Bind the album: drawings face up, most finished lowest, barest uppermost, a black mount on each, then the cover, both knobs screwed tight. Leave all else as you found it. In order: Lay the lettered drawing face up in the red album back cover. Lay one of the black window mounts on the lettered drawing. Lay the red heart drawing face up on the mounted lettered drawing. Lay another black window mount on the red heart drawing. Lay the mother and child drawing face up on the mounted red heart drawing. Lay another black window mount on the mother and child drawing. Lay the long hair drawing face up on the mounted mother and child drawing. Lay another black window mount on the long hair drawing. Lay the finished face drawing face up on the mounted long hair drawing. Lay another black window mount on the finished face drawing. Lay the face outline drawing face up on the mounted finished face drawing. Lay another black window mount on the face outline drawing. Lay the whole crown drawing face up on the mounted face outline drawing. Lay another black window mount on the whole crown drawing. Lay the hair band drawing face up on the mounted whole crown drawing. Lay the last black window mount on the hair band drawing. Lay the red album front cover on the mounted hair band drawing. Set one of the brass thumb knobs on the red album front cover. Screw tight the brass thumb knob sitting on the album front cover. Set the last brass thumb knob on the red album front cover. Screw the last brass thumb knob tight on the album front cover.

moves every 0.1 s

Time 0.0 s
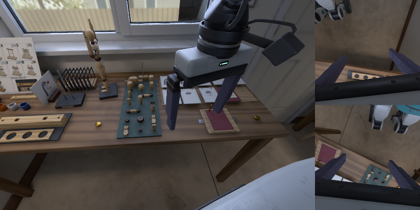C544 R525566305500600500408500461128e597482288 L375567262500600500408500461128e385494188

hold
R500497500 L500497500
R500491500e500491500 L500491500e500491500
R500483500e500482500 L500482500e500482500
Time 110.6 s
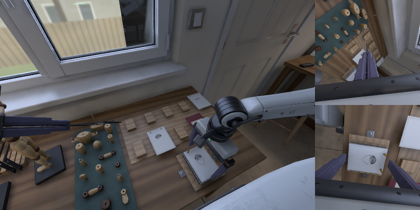C544 R544628304497600498458500591128e619540298 L444567299528576559492441580001e371530210

R472447504489494518500 L549523509508524502500e504511529
R467454504487493522500 L551524509508525502500e507509534
R465458505487493523500 L553524510508525503500
R466460505487494523500 L554523510508526503500
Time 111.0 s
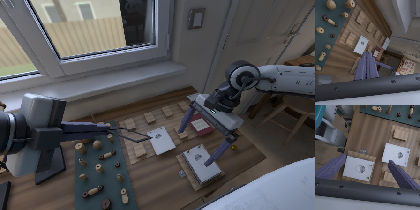C544 R529604306467592478449502586128e622537294 L469578304548570552526432568001e374535226

R466466502488494521500 L555523509508526502500
R468474498490495518500 L553522509508524502500
R473485495494497512500 L546519507507520502500
R480495494497499507500 L537514505505516501500
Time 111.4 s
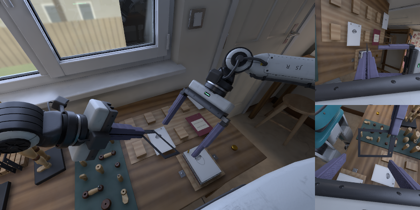C544 R516592305448576463442500582128e619537298 L491588307562567539549427547001e383541244

R488500495498499503500 L523509503503510501500
R495501497e498494503 L511504502502505500500e504502507
L504501501501502500500e502498503
hold
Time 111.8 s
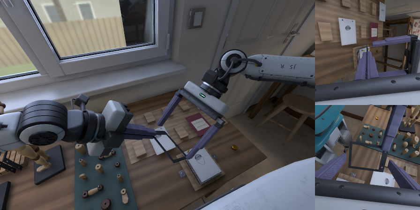C544 R513592304446574461441500581128e617536299 L498590308566566535554426539001e387543249

hold
R500501500
hold
hold
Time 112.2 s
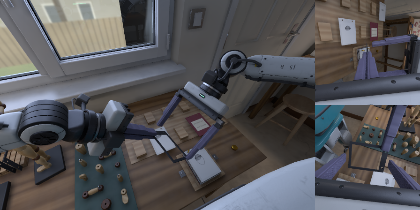C544 R513592304446574461441500581128e617536299 L498590308566567535554426539001e387542249

R496505497
R492509495500500501500
R492509495
R494507496500500500492
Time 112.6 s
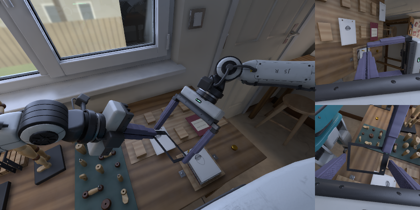C544 R510595302445574461441500581128e616537301 L498590308566567535554426539001e387542249

hold
hold
hold
hold
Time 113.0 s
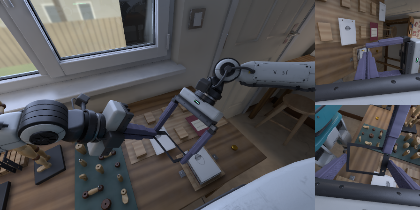C544 R509596302446574461441500581123e616537301 L498590308566567535554426539001e387542249

hold
L500500500500500500528
R500500500500500500496
hold
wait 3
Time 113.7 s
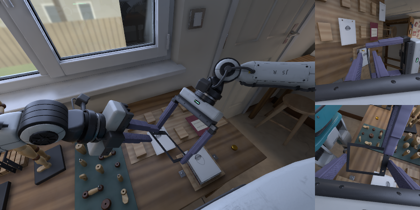C544 R509596302446574461441500581123e615537301 L498590308566567535554426539029e387542249

R502502501 L499499500
R510510503501501497500 L494495498500499500500
R521519506503502492500 L486490495499497500500
R533527505506503483500 L470483492497491499500
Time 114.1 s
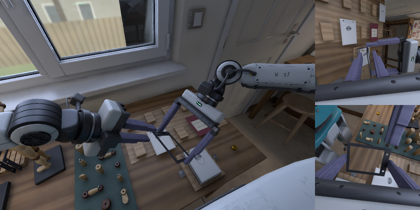C544 R512599303448576462442501582123e617537300 L496589307565567536554426540029e385541247

R543533503509505476500 L455477490495484498500
R546534502510506472500 L447477491493479497500
R545531501510506472500 L447479492492475497500
R541527501510505474500 L448481493492474498500e485484458
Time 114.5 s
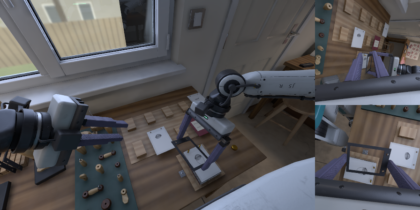C544 R531613304476594476451509586123e618537299 L476580304557568546539428558029e375536228

R536523500508504477500 L448481493491473498500e488484460
R525519500506503484500 L449481493491473497500e492488464
R515515500504502490500 L451481494492474497500e495490468
R507509500 L456482494492476498500
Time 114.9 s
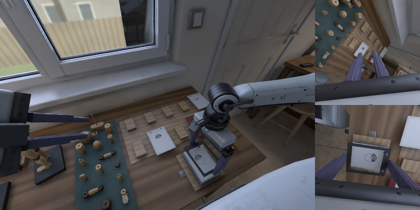C544 R545623305504599488459512591123e614538303 L452570300537573558504436577029e371531211

R502505499 L464484495493479498500
R500502500 L476489497495486499500
R500501500 L487494499498493500500
hold
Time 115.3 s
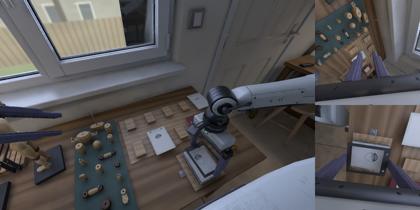C544 R545625304505599488460513591123e614538303 L441565298526576559486442580029e371528206

L499500500
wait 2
R500501500
R500503500
R499507500
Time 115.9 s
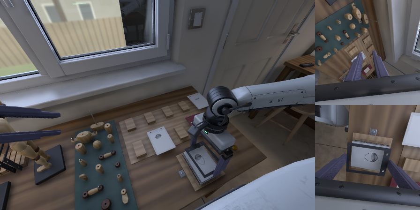C544 R545625304505599488460513591123e614538303 L440565298525576560486442580029e371528206

R499509500
R500507500
R500504500
R500502499
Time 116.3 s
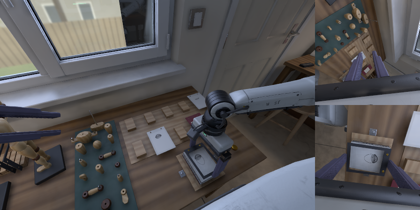C544 R545628304505599488460513591123e613539304 L440565298525576560486442580029e371528206

R500502499
hold
R501501500
hold
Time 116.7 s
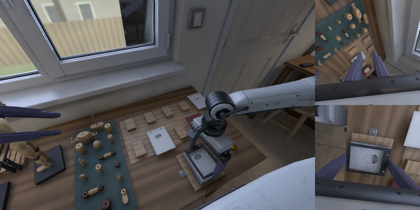C544 R545629304505599488459513591123e613540304 L440565298525576560486442580029e371528206

hold
R500505500504500501500
R500509500507500503500
R500510500508500504500
